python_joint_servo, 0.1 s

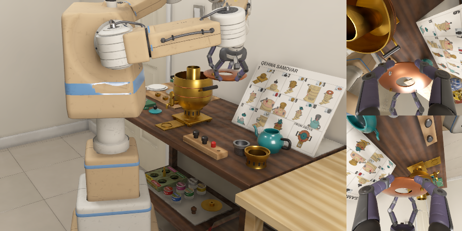R joints 100 5 -81 77 -72 10 -5, 434 47 1038, 7 49 -87, -99 15 0, 44, tips 0 -31 146, 0 30 146. L joints 119 26 -112 78 -76 35 -44, 456 213 1039, -3 -23 -97, 99 -13 0, 45, tips 0 32 146, 0 -29 146. Torso joints 501. Base. Camera 4 -1271 1392, 16 93 -34, 99 -17 1
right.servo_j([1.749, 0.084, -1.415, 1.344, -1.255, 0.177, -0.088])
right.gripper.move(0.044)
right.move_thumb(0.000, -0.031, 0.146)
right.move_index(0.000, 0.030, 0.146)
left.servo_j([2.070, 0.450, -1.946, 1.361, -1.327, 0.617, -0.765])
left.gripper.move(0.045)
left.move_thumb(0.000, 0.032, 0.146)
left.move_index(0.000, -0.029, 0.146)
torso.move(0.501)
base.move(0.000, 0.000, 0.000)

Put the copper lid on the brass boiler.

right.servo_j([1.725, 0.069, -1.390, 1.322, -1.261, 0.159, -0.106])
right.gripper.move(0.028)
right.move_thumb(0.000, -0.026, 0.145)
right.move_index(0.000, 0.023, 0.145)
left.servo_j([2.025, 0.446, -1.872, 1.336, -1.379, 0.584, -0.793])
left.gripper.move(0.030)
left.move_thumb(0.000, 0.027, 0.145)
left.move_index(0.000, -0.023, 0.145)
torso.move(0.526)
